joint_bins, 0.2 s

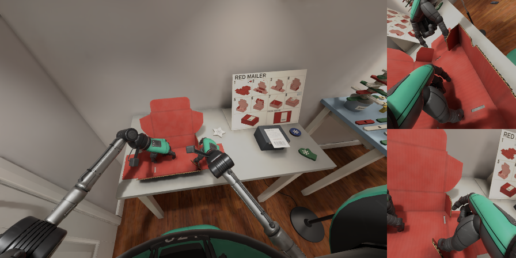R joints -9 13 -24 116 -16 -54 65, 435 -84 62, 28 35 -89, 91 -40 13, 50, tips 16 3 124, 15 92 125, 6 44 74, -10 40 66, -22 39 60. L joints 25 23 -34 84 63 -71 -62, 442 76 16, 1 0 -100, -10 99 0, 46, tips 14 -5 124, 14 -90 124, 6 -43 74, -10 -40 66, -22 -39 60. Torso joints 333. Base. Head -8 46. Camera 94 -11 608, 66 -10 -75, -14 -99 1

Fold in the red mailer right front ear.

130 145 133 146 154 115 109 135 128 127 128 128 128 128 128 128 128 128 128 128 128 128 128 127 129 128 129 128 128 128 133 128 129 128 128 128 128 128 128 128 128 128 128 128 128 128 128 128 128 128 128 128
